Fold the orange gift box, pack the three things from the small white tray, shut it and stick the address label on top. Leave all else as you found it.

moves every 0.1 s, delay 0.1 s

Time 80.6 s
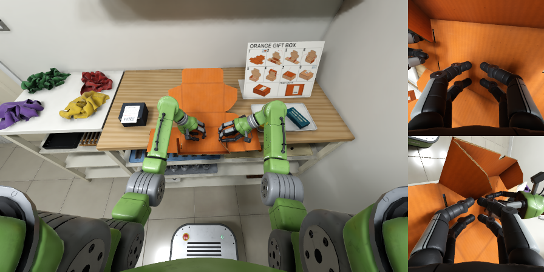C556 R523658360425566498434425499004t519490647i518510647m482510647r482490647e556618286 L493671365546588506412547490014t518515646i518484647m482484647r482515646e454628286 E500556

R520475512499507500500
R525484507496516501500 Lt500515505
R528492504494522502500
R529493504494523503500
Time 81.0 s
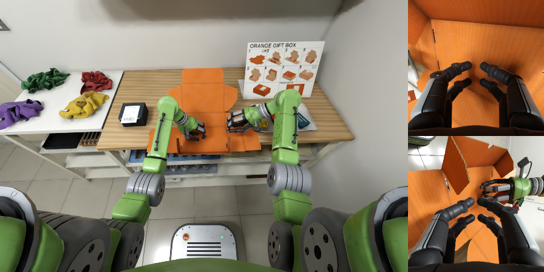C556 R533649364425566507435425512003t519490647i518510646m482510647r482490647e559616285 L493671365546588506412547490014t518514646i518484647m482484647r482515646e454628286 E500556

R527496507495523502500
R524499512495523501500 Lt500515504
R521504518495524501500
R519507522494524501500
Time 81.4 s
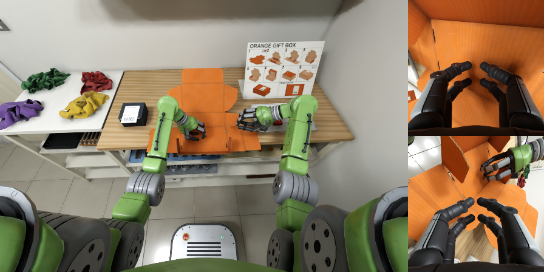C556 R544648369429565527446425538003t519490647i518510646m482510647r482490647e561618281 L493671365546588506412547490014t518514646i518484647m482484647r482516647e454628287 E500556

R518508524494524500500
R518508524495524500500
R517510524496523501500
R516511525496523501500 Lr500511503
